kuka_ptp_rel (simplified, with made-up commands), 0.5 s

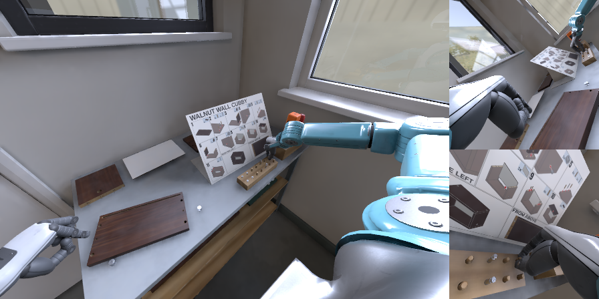R joints 62 87 -72 105 47 -50 67, 480 -528 826, 0 -1 -100, 86 -51 0, 0, tips 15 37 124, 17 56 125, 6 44 67. L joints 84 72 -95 136 5 -22 72, 466 131 939, 40 -41 -82, -58 58 -57, 0, tips 21 -44 80, 18 -46 124, 6 -44 75. Torso joints 236. Base. Head -35 39. Camera 168 -49 1301, 63 -45 -63, -58 -82 0

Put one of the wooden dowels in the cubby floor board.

; hold
